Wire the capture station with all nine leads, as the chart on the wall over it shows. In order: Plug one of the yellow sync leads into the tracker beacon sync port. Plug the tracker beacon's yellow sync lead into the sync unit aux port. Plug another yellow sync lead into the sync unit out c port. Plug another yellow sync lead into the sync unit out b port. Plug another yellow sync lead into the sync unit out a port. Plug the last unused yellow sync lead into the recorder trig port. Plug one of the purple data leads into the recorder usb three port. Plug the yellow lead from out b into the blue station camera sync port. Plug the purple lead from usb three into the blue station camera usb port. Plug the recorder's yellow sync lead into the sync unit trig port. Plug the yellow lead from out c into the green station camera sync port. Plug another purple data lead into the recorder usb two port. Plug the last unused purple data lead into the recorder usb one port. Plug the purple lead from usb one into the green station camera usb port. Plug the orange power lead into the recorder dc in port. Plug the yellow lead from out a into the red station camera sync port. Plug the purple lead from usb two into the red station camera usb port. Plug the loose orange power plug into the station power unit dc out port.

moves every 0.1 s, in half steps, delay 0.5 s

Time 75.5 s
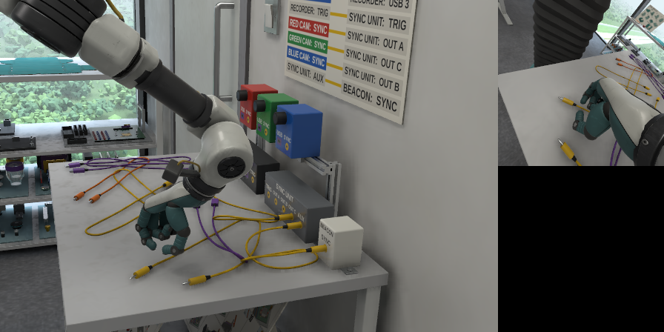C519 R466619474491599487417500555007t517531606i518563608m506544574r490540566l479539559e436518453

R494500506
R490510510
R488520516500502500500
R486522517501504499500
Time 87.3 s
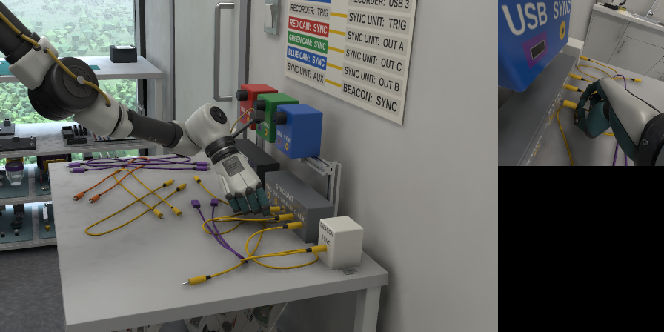C519 R511622529540591508529496404000t517538606i520553609m506545563r490543556l478542551e418555510

R503494503t504521486i505481485m500500501
R507494504t505525482i506477481
R511492505t505525481i506477480
R511494505500500500500i506476480
R512492508t505525481m500500499
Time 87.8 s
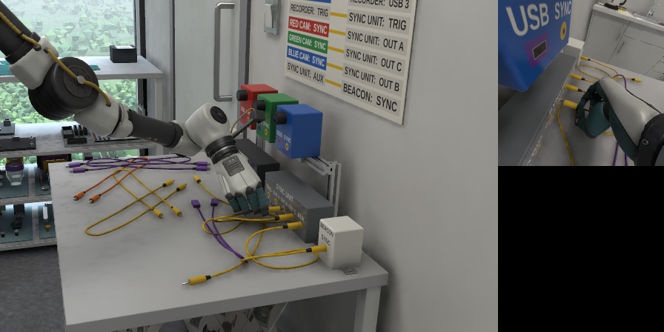C519 R511622529540591508529496404000t517538606i519553608m506545563r490543556l478542551e418555510

R514490511
R517488514
R517486517
R516488518
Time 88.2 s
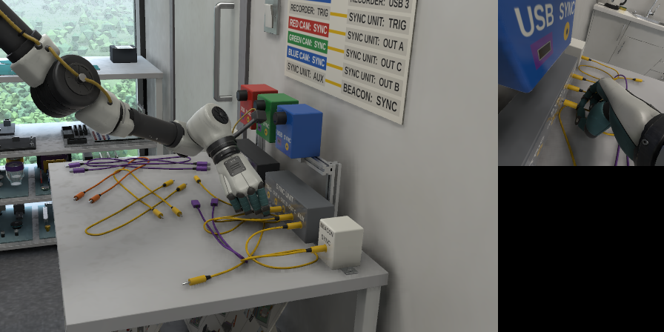C519 R512622529540591508529496404000t517539606i519553608m506545563r490543556l478542551e419554512

R517486519
R520484519
R523484519
R522484521
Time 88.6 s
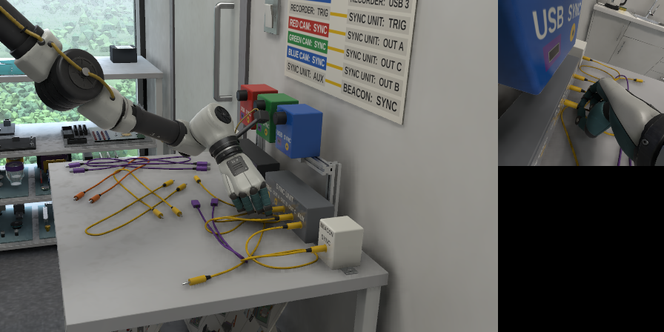C519 R514622530539592508528496404000t516540606i519553608m506545562r490543556l478542551e421551516

R520486519
R512488514
R502492507
R497494503
